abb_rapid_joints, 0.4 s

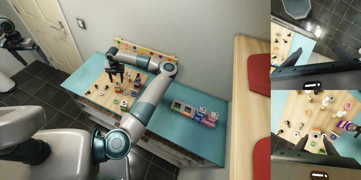R joints 100 45 -95 110 -83 90 74, 572 -227 152, 0 -1 -100, -16 -99 1, 68. L joints 118 42 -102 87 -70 97 -136, 640 290 306, 0 0 -100, 0 100 0, 128. Torso joints 705. Base. Camera -26 -279 894, 56 -9 -82, -11 -99 4
T_ROB_R: MoveAbsJ [99.7,44.6,-95.0,109.8,-83.3,89.6,74.0], vmax, fine, tool0;
T_ROB_R: g_MoveTo 68.2;
T_ROB_L: MoveAbsJ [117.6,41.6,-102.2,86.9,-70.1,97.5,-135.5], vmax, fine, tool0;
T_ROB_L: g_MoveTo 128.0;
Set_torso [705.5];
Set_base [0.0,0.0,0.0];

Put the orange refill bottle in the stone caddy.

T_ROB_R: MoveAbsJ [99.3,44.6,-94.9,109.7,-83.4,89.0,73.8], vmax, fine, tool0;
Set_base [0.0,-0.1,0.0];
